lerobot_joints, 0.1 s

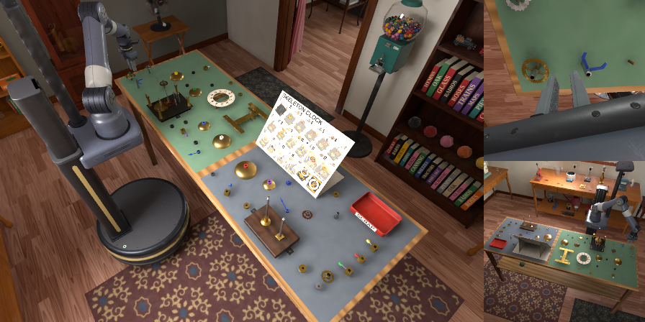R joints -56 51 70 1 58 42, 356 464 112, -1 -1 -100, 24 -97 1, 20. Torso joints 577. Base. Camera -62 -1179 1099, 38 52 -77, 80 -60 -1
{"j1.pos": -56.3, "j2.pos": 51.2, "j3.pos": 70.5, "j4.pos": 0.8, "j5.pos": 58.0, "j6.pos": 42.2, "grip.pos": 18, "t1.pos": 576.6, "forward.pos": 0.0, "left.pos": 0.0, "turn_left.pos": 0.0}

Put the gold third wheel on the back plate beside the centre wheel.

{"j1.pos": -59.2, "j2.pos": 56.3, "j3.pos": 62.4, "j4.pos": 0.6, "j5.pos": 60.6, "j6.pos": 43.7, "grip.pos": 18, "t1.pos": 576.6, "forward.pos": 0.1, "left.pos": 0.0, "turn_left.pos": 0.0}
